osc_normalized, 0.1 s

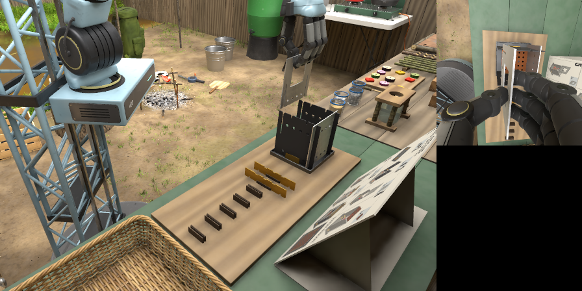R 655 36 321, 11 -9 -99, 76 -64 14, 0, tips 0 -12 175, 30 9 177, 0 8 177, -30 7 178. Camera 493 -876 610, -6 83 -55, 100 8 1

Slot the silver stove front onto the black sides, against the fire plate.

[-0.001, -0.003, -0.019, -0.007, -0.012, 0.014, 1.00, 0.000, 0.000, 0.000, 0.000, 0.000, 0.000, 0.000, 0.000, 0.000, 0.000, 0.000, 0.000]
